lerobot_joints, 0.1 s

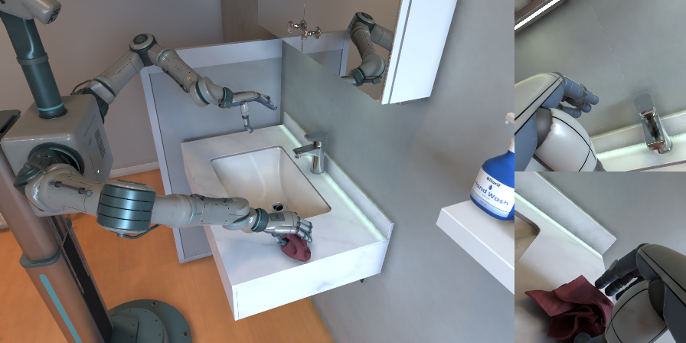R joints 111 43 39 101 0 46 -76, 666 -204 855, 40 0 -91, 91 0 40, 55, tips 15 12 122, 21 83 123, 4 83 123, -12 83 120, -28 84 106. L joints 126 46 60 115 -111 -85 136, 627 151 1070, 50 -4 -87, -79 -44 -43, 93, tips 15 10 122, 21 -104 119, 4 -105 123, -12 -106 120, -28 -101 99. Torso joints 779. Camera 449 -924 1618, 12 81 -58, 99 -16 -1
{"right_j1.pos": 111.0, "right_j2.pos": 43.4, "right_j3.pos": 38.6, "right_j4.pos": 100.5, "right_j5.pos": 0.3, "right_j6.pos": 45.6, "right_j7.pos": -76.2, "right_grip.pos": 60, "right_thumb_x.pos": 14.8, "right_thumb_y.pos": 12.5, "right_thumb_z.pos": 121.7, "right_index_x.pos": 20.8, "right_index_y.pos": 82.8, "right_index_z.pos": 123.1, "right_middle_x.pos": 3.9, "right_middle_y.pos": 83.1, "right_middle_z.pos": 122.8, "right_ring_x.pos": -12.5, "right_ring_y.pos": 83.2, "right_ring_z.pos": 119.8, "right_little_x.pos": -27.7, "right_little_y.pos": 84.3, "right_little_z.pos": 105.8, "left_j1.pos": 125.5, "left_j2.pos": 46.4, "left_j3.pos": 60.1, "left_j4.pos": 115.4, "left_j5.pos": -111.4, "left_j6.pos": -85.4, "left_j7.pos": 135.7, "left_grip.pos": 100, "left_thumb_x.pos": 14.9, "left_thumb_y.pos": 9.8, "left_thumb_z.pos": 122.2, "left_index_x.pos": 20.9, "left_index_y.pos": -103.8, "left_index_z.pos": 118.9, "left_middle_x.pos": 3.9, "left_middle_y.pos": -104.7, "left_middle_z.pos": 122.7, "left_ring_x.pos": -12.1, "left_ring_y.pos": -105.5, "left_ring_z.pos": 119.6, "left_little_x.pos": -28.5, "left_little_y.pos": -101.3, "left_little_z.pos": 98.6, "t1.pos": 779.3}

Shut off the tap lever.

{"right_j1.pos": 111.0, "right_j2.pos": 43.5, "right_j3.pos": 38.5, "right_j4.pos": 100.6, "right_j5.pos": 0.3, "right_j6.pos": 45.6, "right_j7.pos": -76.2, "right_grip.pos": 60, "right_thumb_x.pos": 14.9, "right_thumb_y.pos": 12.8, "right_thumb_z.pos": 121.5, "right_index_x.pos": 21.3, "right_index_y.pos": 83.0, "right_index_z.pos": 123.5, "right_middle_x.pos": 4.5, "right_middle_y.pos": 83.3, "right_middle_z.pos": 122.8, "right_ring_x.pos": -12.4, "right_ring_y.pos": 83.4, "right_ring_z.pos": 119.8, "right_little_x.pos": -27.2, "right_little_y.pos": 84.5, "right_little_z.pos": 105.5, "left_j1.pos": 125.5, "left_j2.pos": 46.4, "left_j3.pos": 60.1, "left_j4.pos": 115.4, "left_j5.pos": -111.4, "left_j6.pos": -85.4, "left_j7.pos": 135.7, "left_grip.pos": 100, "left_thumb_x.pos": 14.8, "left_thumb_y.pos": 9.7, "left_thumb_z.pos": 122.2, "left_index_x.pos": 20.8, "left_index_y.pos": -104.0, "left_index_z.pos": 119.1, "left_middle_x.pos": 3.9, "left_middle_y.pos": -104.9, "left_middle_z.pos": 122.6, "left_ring_x.pos": -12.0, "left_ring_y.pos": -105.6, "left_ring_z.pos": 119.3, "left_little_x.pos": -28.3, "left_little_y.pos": -100.8, "left_little_z.pos": 99.0, "t1.pos": 779.3}
